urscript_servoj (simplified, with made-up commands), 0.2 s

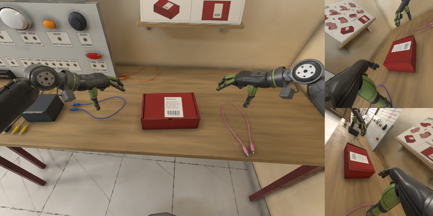R joints 30 61 -14 97 93 -67 -33, 504 -327 145, 17 18 -97, 68 69 25, 96, tips 15 -12 123, 24 106 124, 7 106 125, -10 40 66, -22 39 60. L joints 60 48 -54 96 86 -54 -16, 549 147 142, 13 -22 -97, -58 77 -25, 96, tips 15 12 123, 24 -106 124, 7 -107 125, -10 -41 66, -21 -39 60. Torso joints 401. Base. Camera 101 -9 549, 67 -7 -74, -11 -99 0
right: servoj([0.5249, 1.0609, -0.2392, 1.6948, 1.6222, -1.1641, -0.5672])
right: rq_move(0)
right: set_thumb([0.015, -0.012, 0.123])
right: set_index([0.024, 0.106, 0.124])
right: set_middle([0.007, 0.106, 0.125])
right: set_ring([-0.010, 0.040, 0.066])
right: set_little([-0.022, 0.039, 0.060])
left: servoj([1.0504, 0.8447, -0.9405, 1.6793, 1.5039, -0.9479, -0.2828])
left: rq_move(0)
left: set_thumb([0.015, 0.012, 0.123])
left: set_index([0.024, -0.106, 0.124])
left: set_middle([0.007, -0.107, 0.125])
left: set_ring([-0.010, -0.041, 0.066])
left: set_little([-0.021, -0.039, 0.060])
set_torso([0.401])
set_base([0.000, 0.000, 0.0000])

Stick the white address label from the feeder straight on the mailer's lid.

right: servoj([0.5256, 1.0604, -0.2397, 1.6933, 1.6219, -1.1646, -0.5681])
right: set_little([-0.021, 0.039, 0.059])
left: servoj([1.0488, 0.8519, -0.9283, 1.6564, 1.5560, -0.9623, -0.3608])
set_base([0.000, 0.000, -0.0001])
